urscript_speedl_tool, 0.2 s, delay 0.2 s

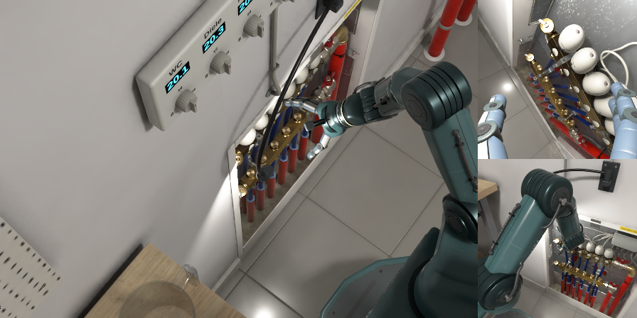R 98 1524 699, -61 78 13, -34 -40 85, 106, tips 0 -63 122, 10 62 123, -10 62 123. Camera 2206, -2 92 38, 100 3 0

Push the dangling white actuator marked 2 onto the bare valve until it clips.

speedl(in_tool([0.000, 0.000, 0.000, 0.00, 0.00, 0.00]), a=5)
rq_move(0)
set_thumb([0.000, 0.000, 0.000])
set_index([0.000, 0.000, 0.000])
set_middle([0.000, 0.000, 0.000])
